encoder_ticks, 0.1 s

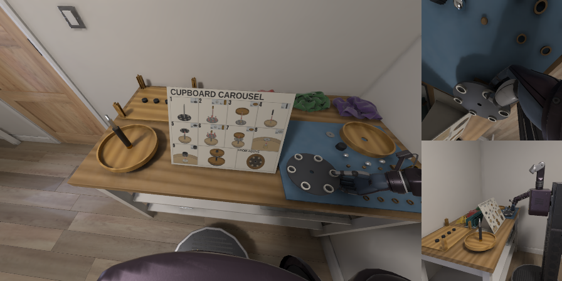R joints 66 91 -93 80 143 -65 75, 382 -410 60, 34 92 -18, -4 -18 -98, 2, tips 13 36 102, 17 50 104, 3 50 105, -11 51 101, -22 52 91. Torso joints 648. Base. Head 6 52. Camera 126 3 523, 62 6 -78, 10 -100 0
2797,3081,986,2958,3675,1314,2905,2,13,36,102,17,50,104,3,50,105,-11,51,101,-22,52,91,648,0,0,2048,2112,2636

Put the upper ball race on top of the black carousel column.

2794,3086,989,2933,3760,1276,2842,0,17,58,89,17,34,98,3,41,101,-10,49,100,-23,53,91,648,0,0,2048,2112,2636
